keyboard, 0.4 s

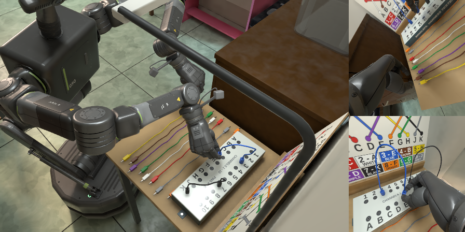R 142 793 470, 52 85 -2, -4 0 -100, 0, tips 16 38 124, 17 59 126, 7 45 63, -10 43 56, -22 41 51. L 74 798 745, 16 97 17, -77 1 63, 8, tips 15 -30 125, 15 -63 126, 6 -43 74, -10 -40 66, -21 -39 60. Base. Camera 900, 0 79 62, 100 0 0

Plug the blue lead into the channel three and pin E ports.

R> d1 f14 thumb 0 -3 1 index -1 3 2 L> a2 f2 w5 i1 e1
